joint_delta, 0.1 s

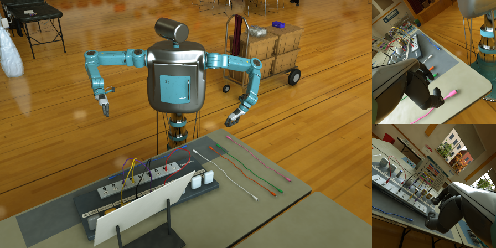R joints 76 90 -83 119 76 -21 11, 472 -350 293, 34 16 -93, 84 39 37, 10, tips 17 30 106, 18 65 108, 7 44 74. L joints 118 121 -144 121 98 -52 -54, 206 375 109, -15 -9 -98, -64 77 3, 15, tips 17 -26 107, 18 -68 108, 7 -44 74. Torso joints 390. Base. Camera 2016 228 1244, -84 -7 -53, -8 100 0

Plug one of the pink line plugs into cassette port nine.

R500499500499500500500499t500500500i500500500m500500500 L404382464457594657430500t500500500i500500500m500500500
